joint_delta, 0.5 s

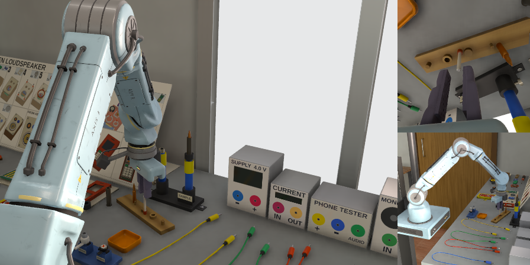R joints -20 39 5 98 -18 51 38, 553 208 78, 0 0 -100, 42 91 0, 18. Torso joints 499. Camera -170 -381 568, 80 48 -35, 52 -85 2

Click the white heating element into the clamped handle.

R502516499515507463506500
